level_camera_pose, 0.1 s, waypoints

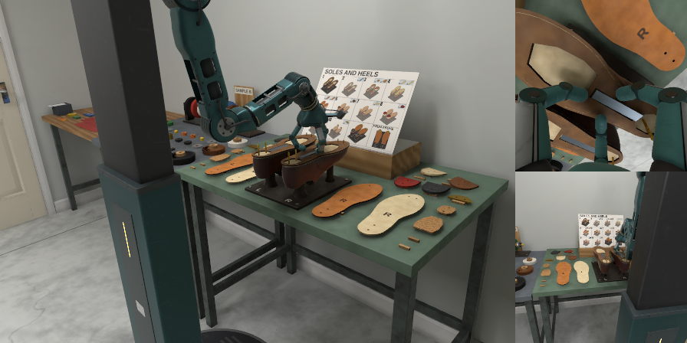R 161 408 1242, 4 100 4, -69 5 -73, 47, tips 0 -30 136, 28 16 137, -29 16 137. Base. Camera 553, -2 35 94, 100 6 0
R540602560504600504431505427047t500500500i500500500m500500500 B500500500

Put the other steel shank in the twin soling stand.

R536602558502600502449503414046i498499500m502499500
